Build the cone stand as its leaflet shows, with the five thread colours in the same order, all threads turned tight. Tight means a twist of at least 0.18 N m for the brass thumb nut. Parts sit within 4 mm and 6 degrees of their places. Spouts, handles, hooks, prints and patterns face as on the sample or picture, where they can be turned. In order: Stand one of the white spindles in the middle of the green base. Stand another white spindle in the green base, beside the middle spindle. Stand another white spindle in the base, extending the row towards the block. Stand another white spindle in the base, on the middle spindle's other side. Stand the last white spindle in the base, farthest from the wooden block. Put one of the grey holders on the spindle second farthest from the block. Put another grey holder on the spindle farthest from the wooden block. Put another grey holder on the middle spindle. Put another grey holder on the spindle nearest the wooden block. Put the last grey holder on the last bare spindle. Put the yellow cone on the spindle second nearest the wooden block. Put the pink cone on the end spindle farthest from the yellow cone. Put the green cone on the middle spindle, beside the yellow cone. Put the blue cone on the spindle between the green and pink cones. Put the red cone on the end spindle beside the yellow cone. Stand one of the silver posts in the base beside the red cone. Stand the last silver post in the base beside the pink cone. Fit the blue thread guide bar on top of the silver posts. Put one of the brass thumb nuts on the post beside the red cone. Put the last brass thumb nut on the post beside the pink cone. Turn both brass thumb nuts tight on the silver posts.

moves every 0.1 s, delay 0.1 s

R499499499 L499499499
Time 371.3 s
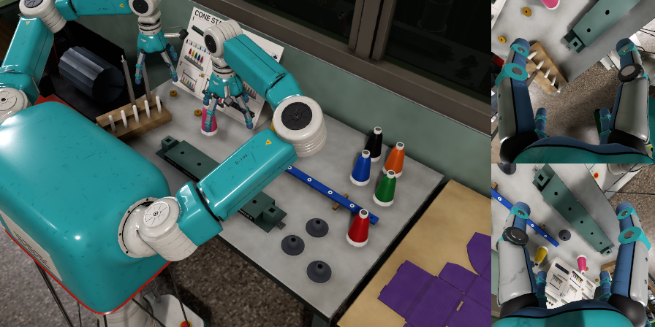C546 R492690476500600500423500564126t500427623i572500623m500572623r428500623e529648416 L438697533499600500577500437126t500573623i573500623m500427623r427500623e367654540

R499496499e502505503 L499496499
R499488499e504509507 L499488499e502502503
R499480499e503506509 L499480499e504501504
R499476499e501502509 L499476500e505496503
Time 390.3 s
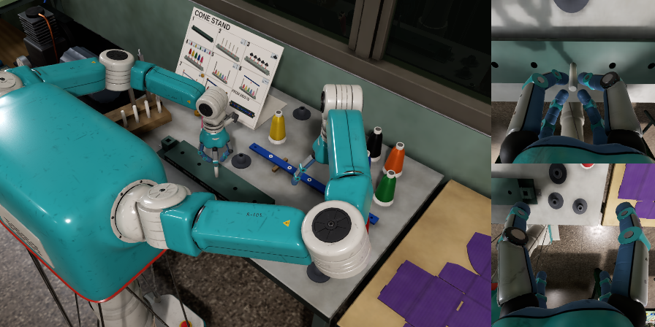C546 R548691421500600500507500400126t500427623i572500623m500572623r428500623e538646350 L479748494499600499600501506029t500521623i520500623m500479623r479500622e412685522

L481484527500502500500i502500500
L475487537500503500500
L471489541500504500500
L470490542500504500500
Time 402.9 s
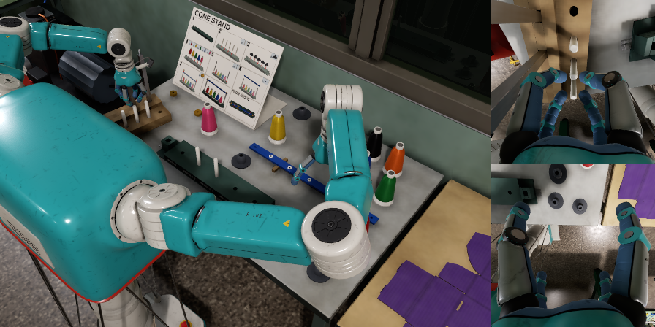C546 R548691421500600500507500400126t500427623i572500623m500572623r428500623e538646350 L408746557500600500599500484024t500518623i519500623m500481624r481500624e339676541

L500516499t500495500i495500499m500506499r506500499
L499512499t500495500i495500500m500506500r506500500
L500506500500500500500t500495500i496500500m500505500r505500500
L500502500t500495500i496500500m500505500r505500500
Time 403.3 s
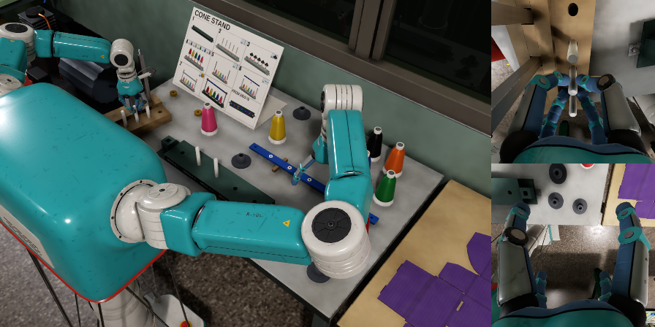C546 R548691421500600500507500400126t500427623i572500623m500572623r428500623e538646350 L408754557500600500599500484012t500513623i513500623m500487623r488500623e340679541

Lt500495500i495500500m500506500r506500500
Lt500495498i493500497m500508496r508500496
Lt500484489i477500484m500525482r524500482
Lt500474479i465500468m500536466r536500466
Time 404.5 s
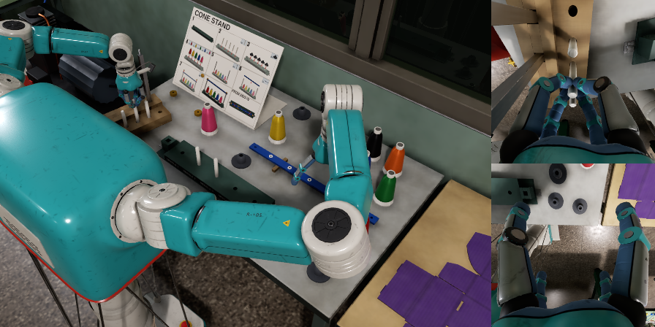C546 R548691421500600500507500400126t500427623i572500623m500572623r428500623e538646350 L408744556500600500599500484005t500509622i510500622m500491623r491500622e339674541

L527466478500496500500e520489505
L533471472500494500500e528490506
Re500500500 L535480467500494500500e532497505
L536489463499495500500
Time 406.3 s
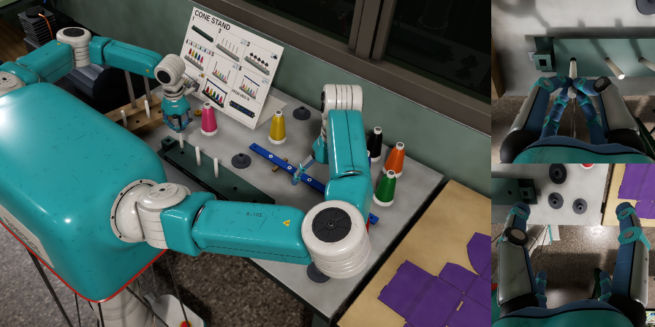C546 R548691421500600500507500400126t500427623i572500623m500572623r428500623e538646350 L450742520500600500600500505005t500509622i510500622m500491623r491500622e381682540

L498503499
L499504499
L499504499
L499505499
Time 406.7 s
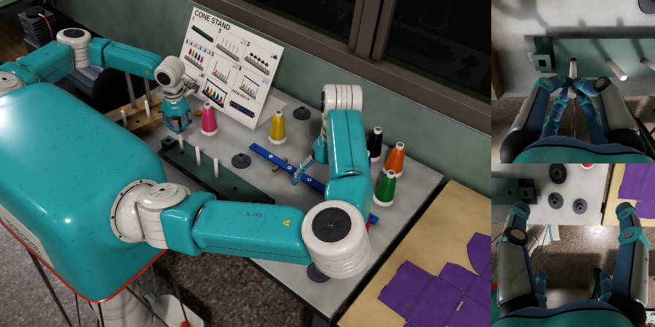C546 R548691421500600500507500400126t500427623i572500623m500572623r428500623e538646350 L450744519500600500600500505005t500509622i510500622m500491623r491500622e380683540

L499505499
L499504499
L499504499
L499504499
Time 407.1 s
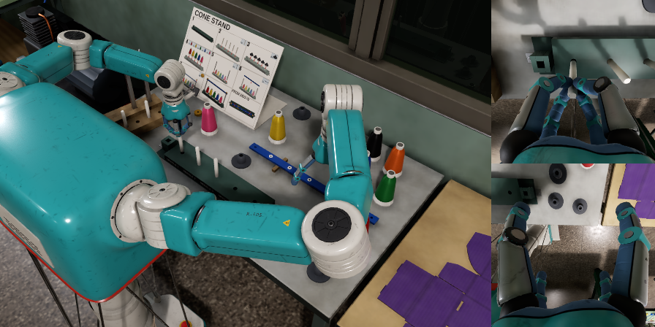C546 R548691421500600500507500400126t500427623i572500623m500572623r428500623e538646350 L449747519500600500600500505005t500509622i510500622m500491623r491500622e380684540

L499504500
L500504500
L500504499
L499505499
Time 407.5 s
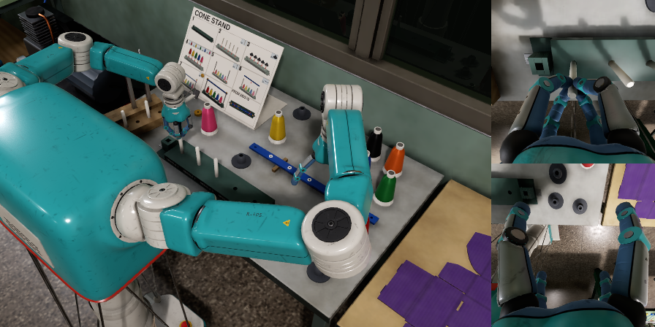C546 R548691421500600500507500400126t500427623i572500623m500572623r428500623e538646350 L449749519500600500600500505005t500509622i510500622m500491623r492500622e380685539

L499506500500500501500
L499507500
L499508499
L498509499
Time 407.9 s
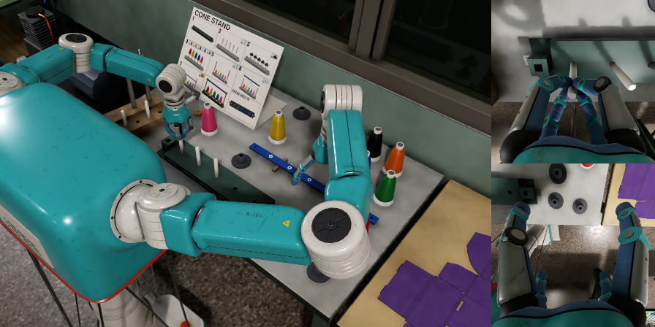C546 R548691421500600500507500400126t500427623i572500623m500572623r428500623e538646350 L450750519500600500600500505005t500509622i510500622m500491622r492500622e381686539

L498510500
L498510500
L498510499
L499510499
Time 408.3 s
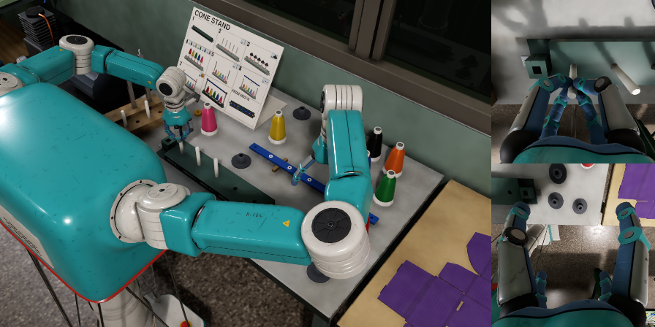C546 R548691421500600500507500400126t500427623i572500623m500572623r428500623e538646350 L449753519500600500600500505005t500509622i510500622m500491622r492500622e381687539

L499509500
L498509500
L498510500
L498511499t500474479i465500466m500537462r536500464
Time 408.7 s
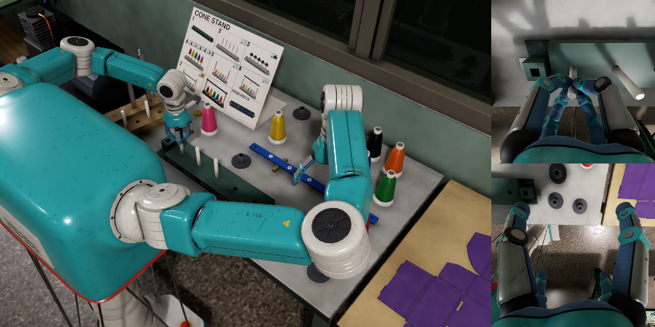C546 R548691421500600500507500400126t500427623i572500623m500572623r428500623e538646350 L450754519500600500600500505005t500509622i509500622m500491622r492500622e381688538

L498513500t500474478i464500466m500537464
L497515500
L500499501500500500500
hold
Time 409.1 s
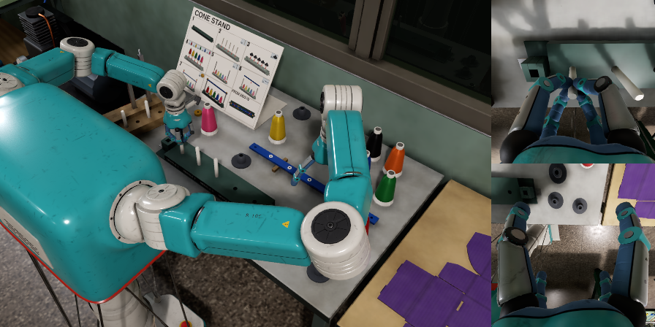C546 R548691421500600500507500400126t500427623i572500623m500572623r428500623e538646350 L450754519500600500600500505005t500509621i509500622m500491622r492500622e381688538

hold
hold
hold
hold
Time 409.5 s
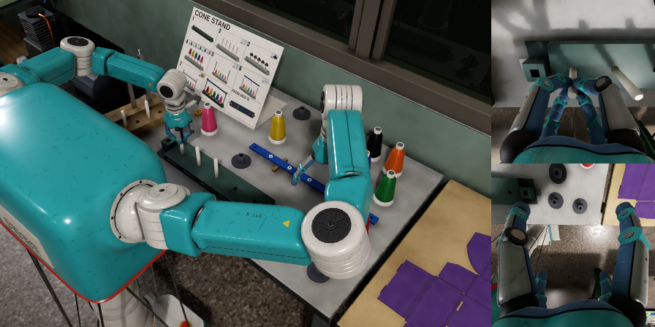C546 R548691421500600500507500400126t500427623i572500623m500572623r428500623e538646350 L450754519500600500600500505005t500509622i510500622m500491622r491500622e381688538

L500501500t500483488i475500482m500526481r525500481
Lt500497499i495500498m500505498r505500498
Lt500501500i501500500m500499500r499500500
Lt500502500i502500500m500498500r498500500
L499500499t500503499i503500499m500497499r497500499
L499497499t500506500i506500500m500493500r493500500
L499483499t500511501i511500501m500488500r488500500
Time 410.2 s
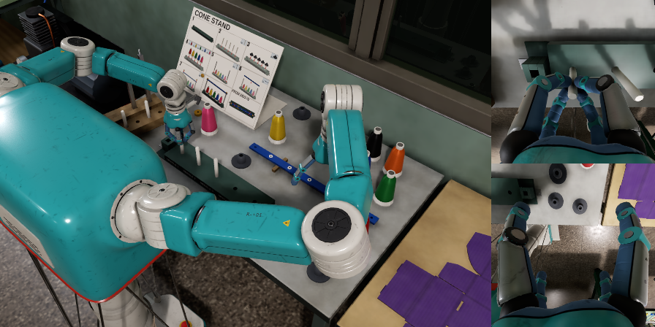C546 R548691421500600500507500400126t500427623i572500623m500572623r428500623e538646350 L450755519500600500600500505012t500513622i513500622m500487622r488500622e381688538

L498468500t500508501i509500501m500491501r490500501
L490464506500501500500t500505501r494500501
L480466512500503500500
L468472519500504500500
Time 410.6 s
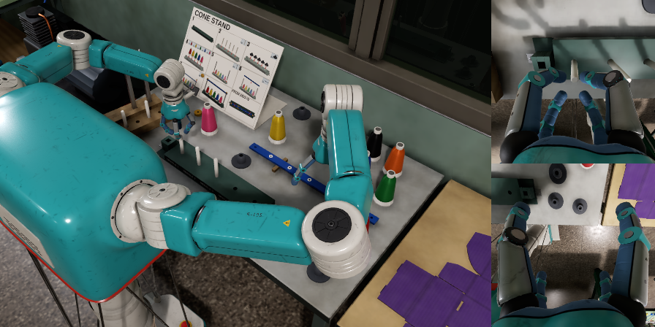C546 R548691421500600500507500400126t500427623i572500623m500572623r428500623e538646350 L447742521500600500600500504030t500522623i522500623m500478623r478500623e376680541

L460479524500505500500t500501500
L455489527500506500500
L454497528500506500500
L454502528500506500500
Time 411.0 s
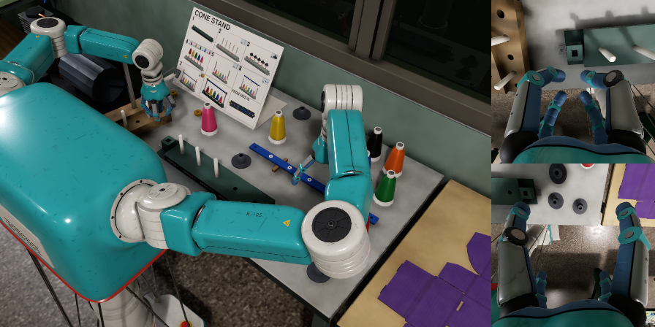C546 R548691421500600500507500400126t500427623i572500623m500572623r428500623e538646350 L429735532501600500600499496032t500523623i523500623m500478623r478500623e355675544

L455505528500506500500
L455506528500506500500
L456506527500506500500
L462505523500505500500
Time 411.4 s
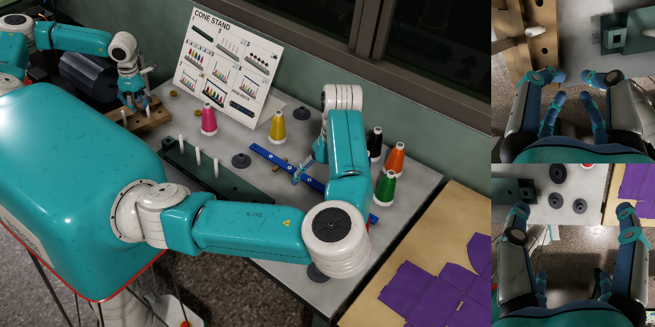C546 R548691421500600500507500400126t500427623i572500623m500572623r428500623e538646350 L410738544501600500599499487032t500523623i523500623m500478623r478500623e336671540

L470504518
L483502510
hold
hold
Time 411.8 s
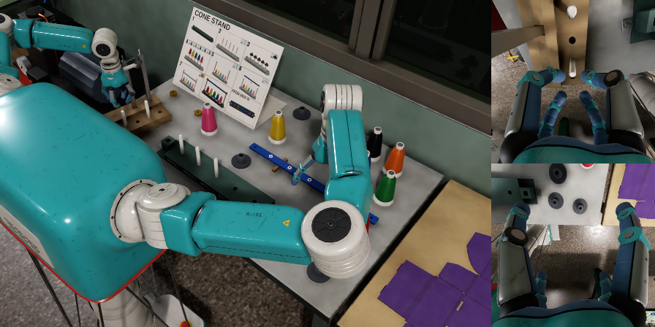C546 R548691421500600500507500400126t500427623i572500623m500572623r428500623e538646350 L399740550501600500599499483032t500523623i523500623m500478623r478500623e329669538

hold
L500511500501500501500t500495500i496500500m500505500r505500500
L500524499501501502500
L499526498i496500500m500505500r505500500
